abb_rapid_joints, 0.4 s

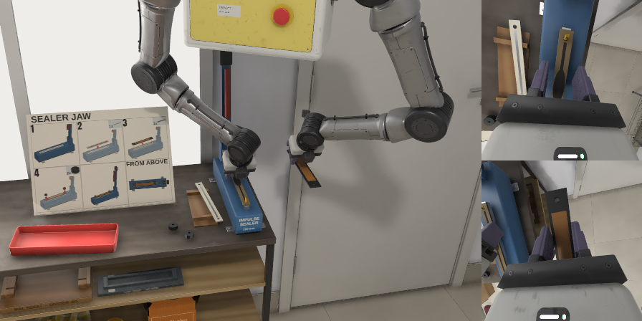R joints 12 31 -77 99 -13 -50 -119, 306 -75 154, 51 27 -82, 46 -89 0, 33. L joints 26 21 -109 88 -6 -84 -46, 244 108 100, 48 25 -84, 46 -89 0, 42. Torso joints 693. Base. Camera -1198 -265 979, 85 21 -49, 26 -97 3
T_ROB_R: MoveAbsJ [11.8,31.5,-77.0,99.3,-12.8,-49.7,-119.3], vmax, fine, tool0;
T_ROB_R: g_MoveTo 32.9;
T_ROB_L: MoveAbsJ [26.0,20.5,-108.7,88.3,-5.6,-83.8,-46.3], vmax, fine, tool0;
T_ROB_L: g_MoveTo 42.2;
Set_torso [692.8];
Set_base [0.0,0.0,0.0];

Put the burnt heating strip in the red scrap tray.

T_ROB_R: MoveAbsJ [11.9,31.5,-77.0,99.3,-12.6,-49.7,-119.3], vmax, fine, tool0;
T_ROB_R: g_MoveTo 24.6;
T_ROB_L: MoveAbsJ [25.9,20.5,-108.6,88.2,-5.5,-83.9,-46.2], vmax, fine, tool0;
T_ROB_L: g_MoveTo 12.2;
